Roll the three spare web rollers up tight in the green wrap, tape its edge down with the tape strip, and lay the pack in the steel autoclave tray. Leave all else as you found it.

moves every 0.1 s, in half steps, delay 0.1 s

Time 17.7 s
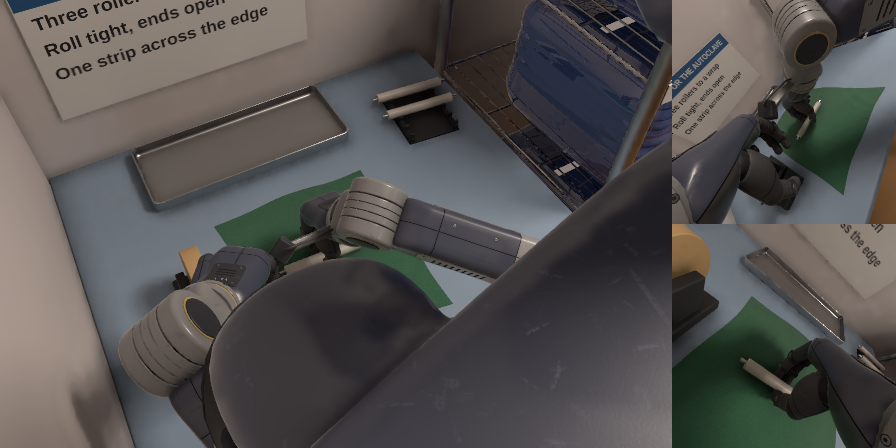C552 R493695391500600500456500590013t516533624i524561625m506561625r490543556l478542551e580663348 L476668353502598518485518403040t515481624i523426625m506426625r490460566l478461559e512664274

Rt500497500i500504500m500503500
hold
Ri500501500m500502500r500499502l500499501
Rt500499500r500498504l500499504
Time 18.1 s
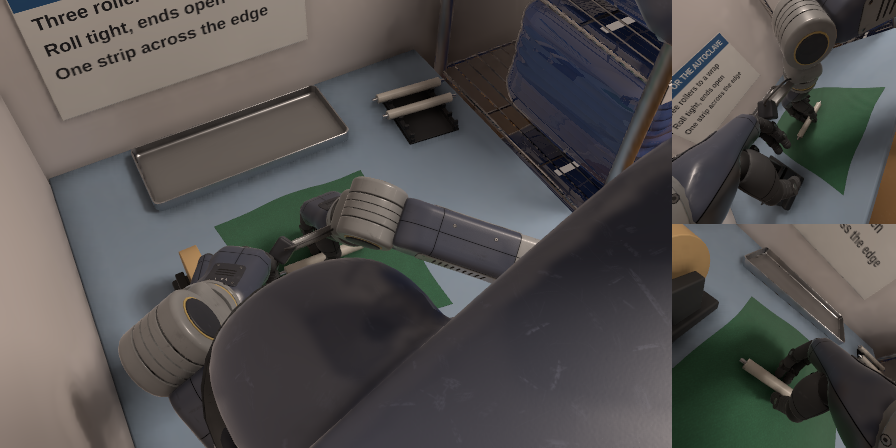C552 R493695391500600500456500590019t515530624i524565625m506564625r490543556l478541551e580663348 L476668353502598518485518403040t515481624i523426625m506426625r490460566l478461559e512664274

R502494500t500496500i500503500m500504500r501497505l500499503
R502472502r500499506l501499505
R508452511r500500504
R523460539500502500500r500500504l500500503
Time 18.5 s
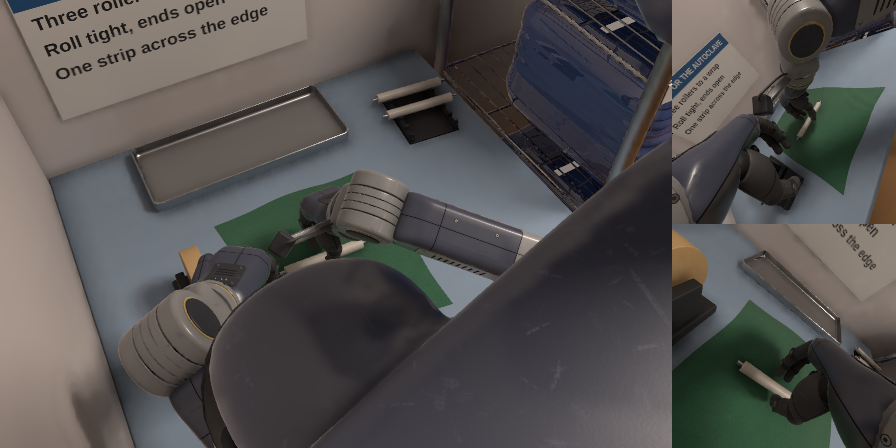C552 R494690392500600501456499590026t515527624i524567625m506567625r490540562l478540556e579663348 L476668353502598518485518403040t515481624i523426625m506426625r490460566l478461559e512664274

R538478567l500500502
R544488580500502500500r500500502
R547490583500502500500
R547492583500504500500r500500501l501500501
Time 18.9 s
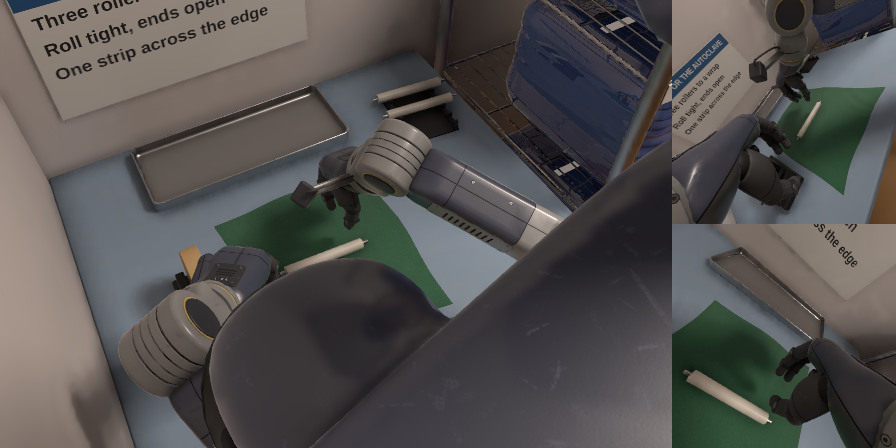C552 R503686409500600500457500590027t515526624i524568625m506568625r490541565l478540558e580662352 L476668353502598518485518403040t515481624i523426625m506426625r490460566l478461559e512664274

R545492586
R547494585
R547492583500502500500l500499501
R547492583500504500500
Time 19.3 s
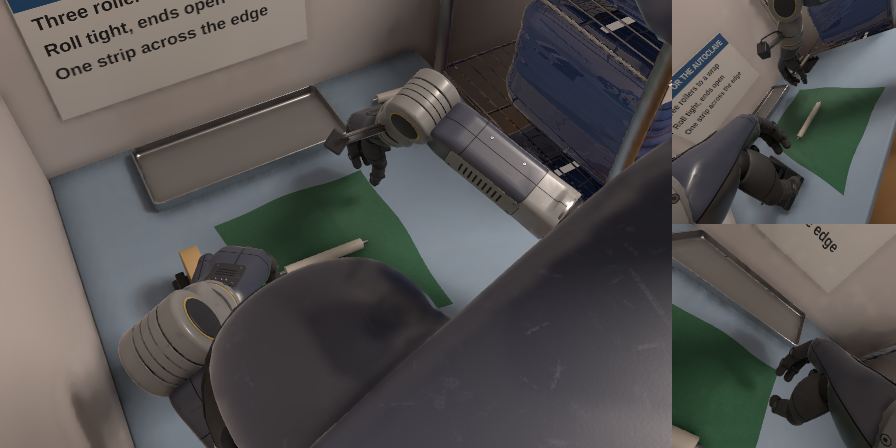C552 R511684426500600500459500591027t515526624i524568625m506568625r490540566l479540559e580661356 L476668353502598518485518403040t515481624i523426625m506426625r490460566l478461559e512664274

R547492583502504502500
R547492583
R547492583502502500500
R545490584500504500500
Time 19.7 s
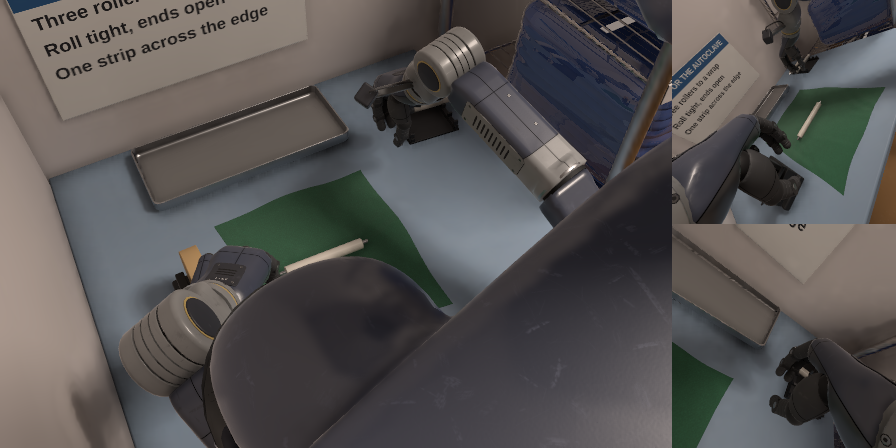C552 R521683445500600500461500592027t515526624i524568625m506568625r490540566l479539560e580658363 L476668353502598518485518403040t515481624i523426625m506426625r490460566l478461559e513664274

R545490586
R547492585502502500500
R544492578502502500500
R528494546
